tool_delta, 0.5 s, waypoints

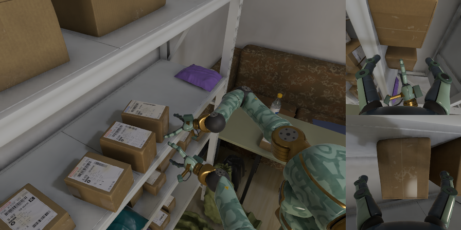R -12 583 624, -90 34 29, -30 2 -95, 83, tips 0 -60 90, 0 59 91. L -5 577 489, -77 5 63, -5 -100 2, 70, tips 0 40 96, 0 -41 97. Camera 640, 0 65 76, 100 0 0

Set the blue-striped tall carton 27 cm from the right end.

R502474495498488462492t500519508i500470509 L492502518500501500501t500500500i500500500
